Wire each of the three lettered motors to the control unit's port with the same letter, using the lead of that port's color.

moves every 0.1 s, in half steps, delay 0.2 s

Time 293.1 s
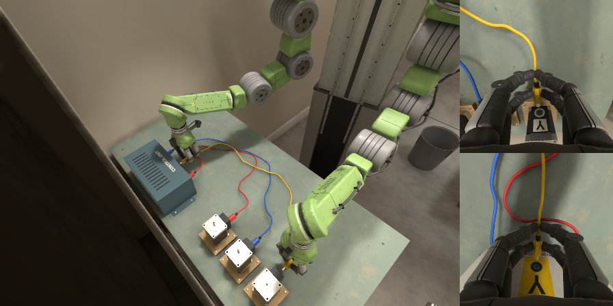C550 R443690406501600500572500431000t519497647i518513648m482514645r482489645e513637438 L531690304500600500557500418000t519503647i518491647m482490645r482514645e586637357

hold
R498498496 L498500496502500500500
R496496494 L496498494
R494496492 L494496492
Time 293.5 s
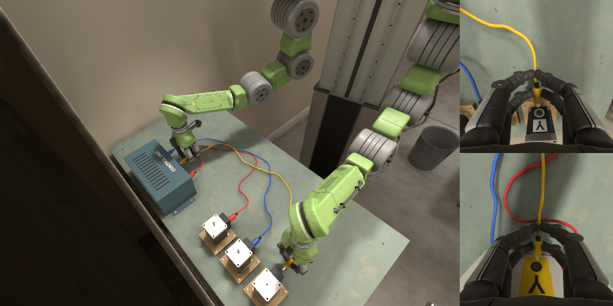C550 R443690406500600500572500431000t519497647i518513648m482514645r482489645e513637438 L531690304500600500557500418000t519503647i518491647m482490645r482514645e586637357

R494496492 L492496492
R494496492 L492498492
R494496490 L492498492
R492498490 L492498492
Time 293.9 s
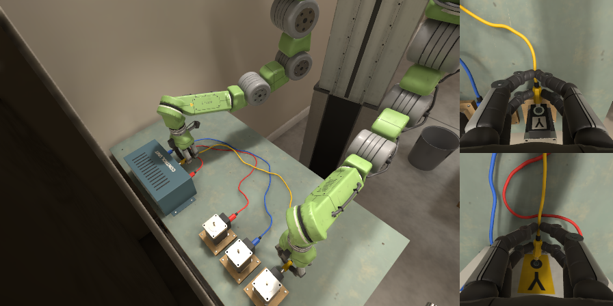C550 R441690404500600500572500431000t519497647i518513648m482514645r482489645e511637437 L529690302500600501557500418000t519503647i518491647m482490645r482514645e585635356

R492498490 L492498490
R492496492 L492498490
R490494490 L490496490
R488496488 L488496488
